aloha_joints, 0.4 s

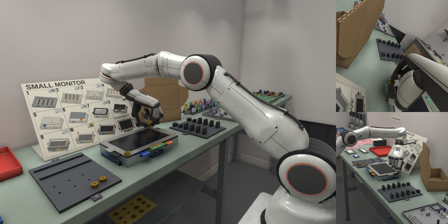R joints -7 47 51 -86 143 74, 678 -50 41, -4 -5 -100, -61 -79 6, 7, tips 24 46 155, 26 85 157, 9 64 89, -14 61 80, -31 59 72. Torso joints 355. Base. Camera 11 531 339, 66 -71 -25, -73 -68 -2
[-0.115, 0.812, 0.891, -1.499, 2.497, 1.298, 0.05, 0.024, 0.046, 0.155, 0.026, 0.085, 0.157, 0.009, 0.064, 0.089, -0.014, 0.061, 0.080, -0.031, 0.059, 0.072, 0.355, 0.000, 0.000, 0.000]

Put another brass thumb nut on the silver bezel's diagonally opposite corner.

[-0.156, 0.556, 1.304, -1.252, 1.860, 1.392, 0.09, 0.024, 0.043, 0.155, 0.024, 0.090, 0.157, 0.009, 0.063, 0.098, -0.014, 0.059, 0.088, -0.030, 0.056, 0.079, 0.355, 0.000, 0.000, 0.000]
